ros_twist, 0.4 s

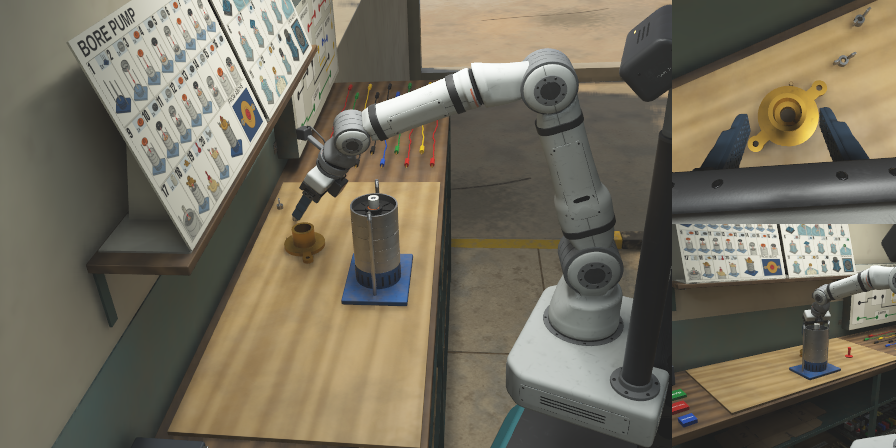R 615 191 122, 56 2 -83, 4 -100 0, 66. Base. Camera -178 1280 871, 48 -71 -51, -86 -51 -9

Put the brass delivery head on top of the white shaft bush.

twist: {linear: {x: 0.045, y: -0.004, z: -0.085}, angular: {x: 0.00, y: 0.11, z: 0.07}}
gripper: {position: 0.066}
cmd_vel: {linear: {x: 0.000, y: 0.000}, angular: {z: 0.000}}
